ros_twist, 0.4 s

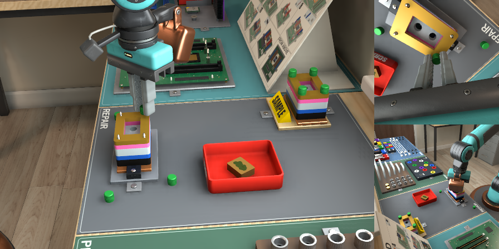R 517 308 84, -1 1 -100, -94 33 1, 13. Camera 851 -328 506, -31 78 -55, 94 35 -3

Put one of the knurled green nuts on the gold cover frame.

twist: {linear: {x: -0.001, y: -0.001, z: 0.000}, angular: {x: 0.00, y: 0.00, z: -2.04}}
gripper: {position: 0.000}
